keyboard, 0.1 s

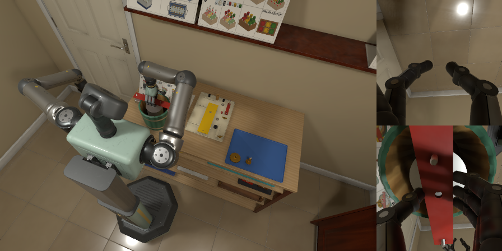R -196 1089 868, -1 100 -1, -36 -1 -93, 39, tips 0 -30 145, 23 27 147, 0 26 147, -23 27 147. L -679 1275 965, -1 100 1, -50 1 -87, 19, tips 0 19 145, 23 -102 129, 0 -17 147, -23 -103 129. Base. Camera 1327, 2 85 53, 100 -3 0

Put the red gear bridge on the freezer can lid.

R> f1 w1 x15
